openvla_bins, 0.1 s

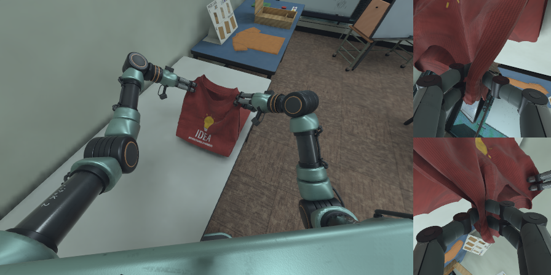R 131 -135 644, -55 -17 82, -73 -38 -57, 4, tips 0 -11 145, 12 11 146, -12 10 146. L -63 -218 703, 76 9 64, -56 -39 73, 1, tips 0 7 142, 12 -11 146, -12 -11 146. Base. Head -6 54. Camera 710, 0 -58 -82

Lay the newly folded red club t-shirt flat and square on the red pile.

129 128 131 126 129 129 0 128 128 128 128 128 128 128 128 128 130 127 131 129 125 127 0 128 128 128 128 128 128 128 128 128 128 128 128 128 128
